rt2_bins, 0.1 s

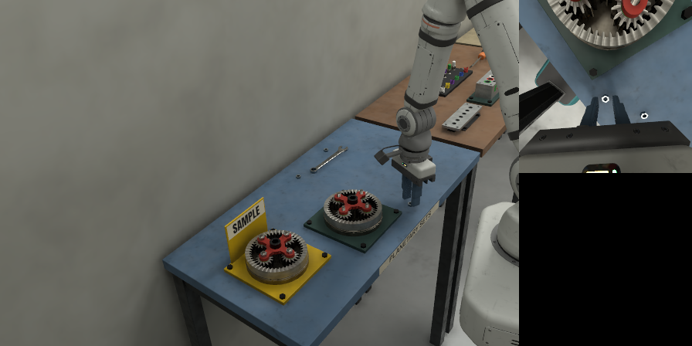R 338 -188 24, -1 0 -100, 75 -66 -1, 25. Base. Camera 143 881 814, 42 -73 -54, -89 -44 -11

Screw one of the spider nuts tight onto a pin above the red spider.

0 128 128 126 128 128 129 197 128 128 128
